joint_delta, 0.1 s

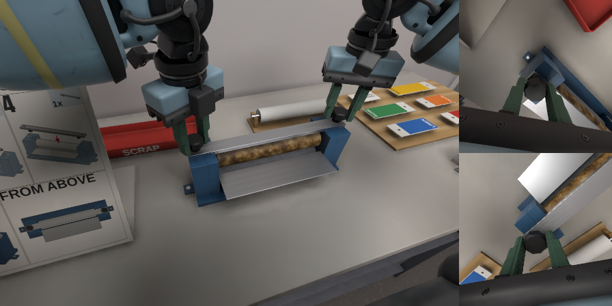R joints 128 59 -79 100 -82 107 -108, 501 -346 135, 0 0 -100, 50 87 0, 32. L joints 138 4 -93 78 -72 92 105, 500 -44 134, 0 0 -100, 51 -86 0, 32. Torso joints 366. Base. Head -16 45. Camera 207 -23 390, 68 -20 -70, -28 -96 0

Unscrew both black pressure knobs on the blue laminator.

R504504489501503489613511 L489506510508487499390511 T502 B500500500 E500500
